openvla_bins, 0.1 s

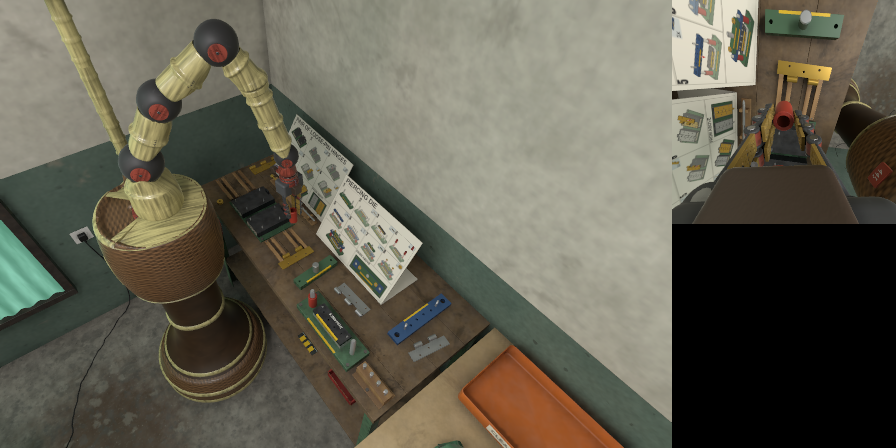R -166 -50 1558, -1 63 78, -68 56 -46, 30. Base. Camera 2173, 3 -65 -76

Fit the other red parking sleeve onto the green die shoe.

135 145 114 128 129 130 1 128 128 128
